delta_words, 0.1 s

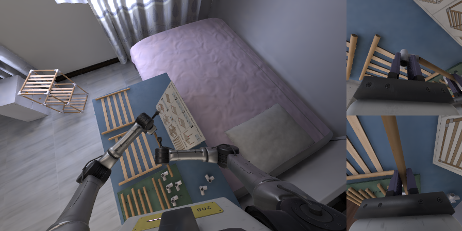R -56 789 21, 0 100 0, 91 0 42, 14. L -153 773 198, 1 100 -1, 74 -1 -68, 20. Base. Camera 874, 0 93 36, 100 0 0

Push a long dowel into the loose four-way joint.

R left 1 tipaway 0 close 14 L right 6 away 1 tipaway 1 cw 6 close 20 B500500500
